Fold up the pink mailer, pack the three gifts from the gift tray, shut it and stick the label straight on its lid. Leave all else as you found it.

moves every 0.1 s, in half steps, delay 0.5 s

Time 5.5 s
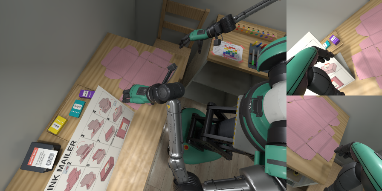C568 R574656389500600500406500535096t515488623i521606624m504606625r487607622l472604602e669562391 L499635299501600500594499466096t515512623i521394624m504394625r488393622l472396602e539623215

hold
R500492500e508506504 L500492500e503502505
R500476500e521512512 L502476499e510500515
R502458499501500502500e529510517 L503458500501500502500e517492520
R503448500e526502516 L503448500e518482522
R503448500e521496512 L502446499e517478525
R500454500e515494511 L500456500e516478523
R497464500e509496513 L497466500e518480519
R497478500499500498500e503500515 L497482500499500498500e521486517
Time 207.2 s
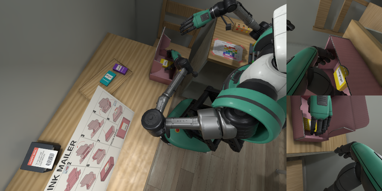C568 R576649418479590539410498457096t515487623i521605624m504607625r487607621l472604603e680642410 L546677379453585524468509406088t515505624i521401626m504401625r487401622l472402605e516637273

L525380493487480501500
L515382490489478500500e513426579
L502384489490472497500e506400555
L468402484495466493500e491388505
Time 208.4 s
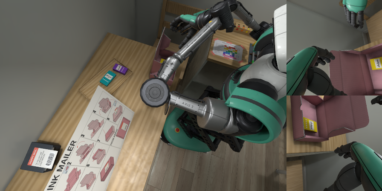C568 R576649418479590539410498457096t515487623i521605624m504607625r487607621l472604603e681642410 L541617370459591493518501402088t515505624i521401626m504401625r487401622l472402605e512601292

L387526479507466491500
L397552482500472496500e501516468
L410572483494480502500
L417584484491484505500
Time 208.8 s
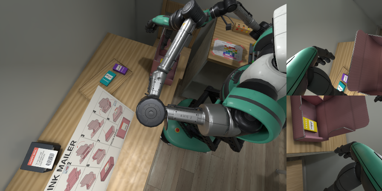C568 R576649418479590539410498457096t515487623i521605624m504607625r487607621l472604603e680642410 L515615365474596493548507412088t515505624i521401626m504401625r487401622l472402605e509604277

L422590487489486506500
L422590487489486506500
L424590486489486506500
L425590488488488507500
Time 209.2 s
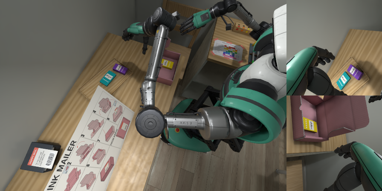C568 R576649418479590539410498457096t515487623i521605624m504607625r487607621l472604603e680642410 L492622361482598491568506427088t515505624i521401626m504401625r487401622l472402605e508608269

L425592488488488507500
L425590488489488506500
L425588488489488506500
L434576489491488505500
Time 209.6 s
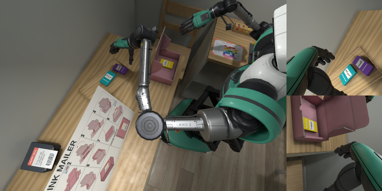C568 R576649418479590539410498457096t515487623i521605624m504607625r487607621l472604603e681642410 L475641357480596481575503434088t515505624i521401626m504401625r487401622l472402605e509613267

L448560494493490505500
L469538497
L487516501499500503500
hold
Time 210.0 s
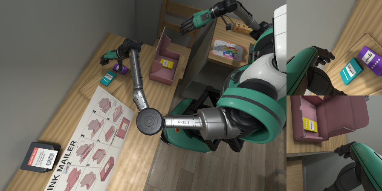C568 R576649418479590539410498457096t515487623i521605624m504607625r487607621l472604603e681642410 L458660354479593471581500442088t515505624i521401626m504401625r487401622l472402605e510619270

hold
hold
hold
hold
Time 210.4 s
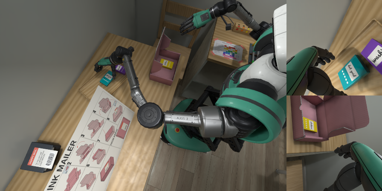C568 R576649418479590539410498457096t515487623i521605624m504607625r487607621l472604603e681642410 L449672352479592466585499447088t515505624i521401626m504401625r487401622l472402605e511623276

L503498501
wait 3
L493520498500498500500t500495500i500504500m500505500r500504500l500515504
L486540497
L488552496m500506501r500504500l500513503
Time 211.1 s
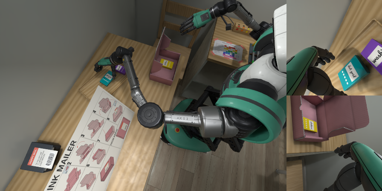C568 R576649418479590539410498457096t515487623i521605624m504607625r487607621l472604603e681642410 L449672352478591466584500446088t515505624i521401626m504401625r487401622l472402605e511623276

L490548497t500496500i500503500m500505501r500504500l500506500
L495542498t500496500i500503500m500505500r500505500l500505500
L500536500t500496500i500503500m500505500r500505500l500504500
L500522500t500496500i500503500m500505500r500505500l500505500
Lt500496500i500503500m500505500r500505500l500505500
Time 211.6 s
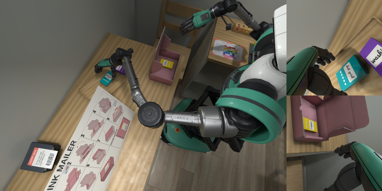C568 R576649418479590539410498457096t515487623i521605624m504607625r487607621l472604603e681642410 L448676352479591466585500447081t515501625i521405626m504405625r487404622l472414609e512625278

Lt500496500i501504500m500505500r500505500l500505500
Lt500496500m500505500r500505500l500505500
Lt500496500i501505500m500505500r500505500l500505500
Lt500496500m500506500r500505500l500505500
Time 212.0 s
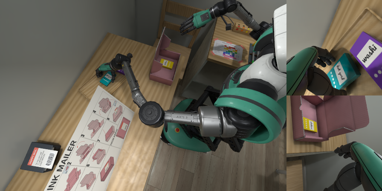C568 R576649418479590539410498457096t515487623i521605624m504607625r487607621l472604603e681642410 L446685352479591466585500447072t515497625i521408626m504411625r487409622l472421609e513628279

Lt500495500i501505500m500506500r500505500l500505500
Lt500501500i501506500m500500499r500505500l500505500
Lr500505500l500505500
Li501506501r500505500l500505500
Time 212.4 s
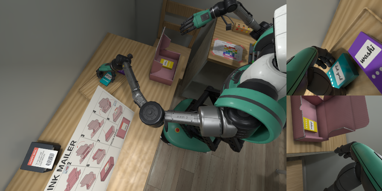C568 R576649418479590539410498457096t515487623i521605624m504607625r487607621l472604603e681642410 L446685352478591466585501447064t515492625i520409625m504417626r487415622l472427609e513628279

Li501506501r500505500l500505500
L501502497t500499500r500505500l501505500
L501502497497498499500i501505500r500505500l501506500
L501502497r500501500l500505500e496492501
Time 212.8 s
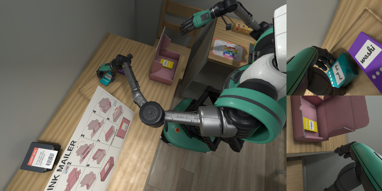C568 R576649418479590539410498457096t515487623i521605624m504607625r487607621l472604603e681642410 L446686352478591466585501447060t515491625i520411625m504421626r487422622l472434609e513628279

Li501504500l500505500
Li501505500
L501502497
hold
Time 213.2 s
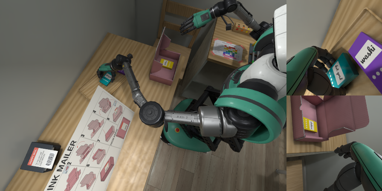C568 R576649418479590539410498457096t515487623i521605624m504607625r487607621l472604603e681642410 L446685352478591466585501447061t515492625i520412626m504420625r487427622l472440609e513628279

Li501505500
hold
Li500505500
Li500505500
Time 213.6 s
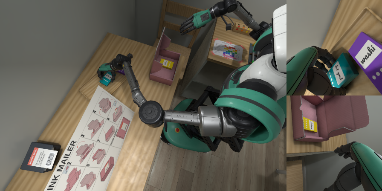C568 R576649418479590539410498457096t515487623i521605624m504607625r487607621l472604603e680643410 L446685352478591466585501448060t515492625i520414625m504420625r487428622l472446609e512627279

hold
Li501505500
hold
Li501505500
hold
Li500505500
hold
L501500497t500497500i500501500r500497500l499496501
Lt500490499i500503499m500501500l500476500
L501498497t501483499i500507499m500503500
Lt501480498i500510499m500505500
Lt501483498i500511499r500501499
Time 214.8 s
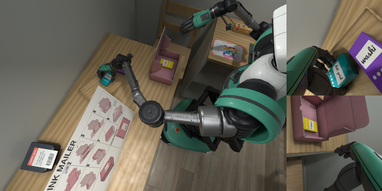C568 R576649418479590539410498457096t515487623i521605624m504607625r487607621l472604603e680643410 L446685352478591466585501448057t515492625i521420625m504420625r487428622l472447609e512627279

Lt500482498i500513499m500508499r500503499l500501500
hold
hold
L500476500
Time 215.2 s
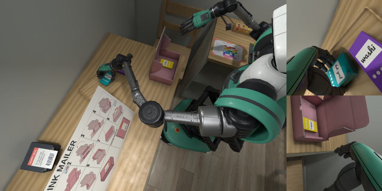C568 R576649418479590539410498457096t515487623i521605624m504607625r487607621l472604603e680643410 L446685352478591465585500448054t515488624i521420625m504419625r487425622l472425610e512627279

L502450499500502500500
L510430492499504498500
L521426481500506496500
L541428463501514491500
L562432444499522487500
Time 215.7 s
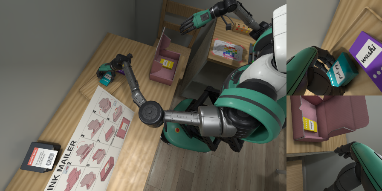C568 R576649418479590539410498457096t515487623i521605624m504607625r487607621l472604603e680643410 L446685352479591465585500448053t515488625i521421625m504420625r487428621l472425610e512627279

L573434434499526485500
L575434433499526485500e511464404
L575436433498526484500e515460411
L574436436498526484500
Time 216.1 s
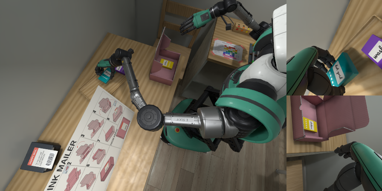C568 R576649418479590539410498457096t515487623i521605624m504607625r487607621l472604603e680642410 L449671349479592466583499445053t515488625i521421626m504420625r487428621l472425610e511623274

L574436435498526484500
L576436437498526484500
L584440446495528482500t502481497r500501500
L595446462494532483500
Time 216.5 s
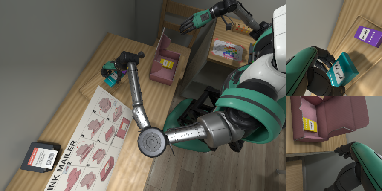C568 R576649418479590539410498457096t515487623i521605624m504607625r487607621l472604603e680642410 L464657336481593470571491430053t515488625i521421626m504420625r487428621l472425610e511617254

L602460487491534486500
L609476510489536487500
L612484526486536486500
L615488533487536488500e474500549
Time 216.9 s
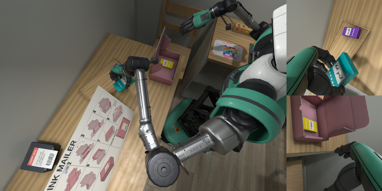C568 R576649418479590539410498457096t515487623i521605624m504607625r487607621l472604603e680643410 L480643322485595472555484418053t515488625i521421626m504420625r487428621l472425610e517610237

L616488535487534488500
L616488535487534488500
L612496536488536490500
L606506543492538495500
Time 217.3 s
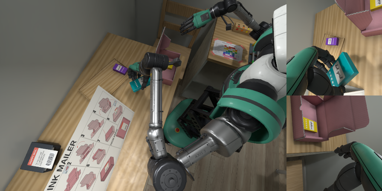C568 R576649418479590539410498457096t515487623i521605624m504607625r487607621l472604603e680642410 L502636321486594469530474408053t516488624i521420626m504420625r487429621l472425610e519607232

L585532553503534501500
L560558563513532506500e492524552
L534578566521528511500
L515588567527524515500t500481497
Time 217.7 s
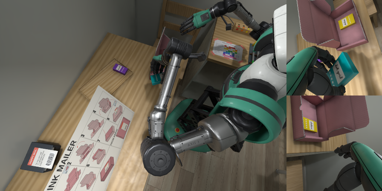C568 R576649418479590539410498457096t515487623i521605624m504607625r487607621l472604603e680642410 L527634327485592463504464407053t516488624i521420626m504420625r487429621l472425610e513607244

L507590564530520516500
L506586562527518515500
L505570552524516512500
L502552538519512510500
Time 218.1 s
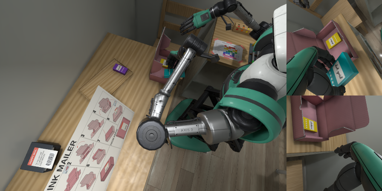C568 R576649418479590539410498457096t515487623i521605624m504607625r487607621l472604603e680642410 L542642339474592471482466408053t516488624i521420626m504420625r487429621l472425610e509611260

L499530520511508506500
hold
hold
hold
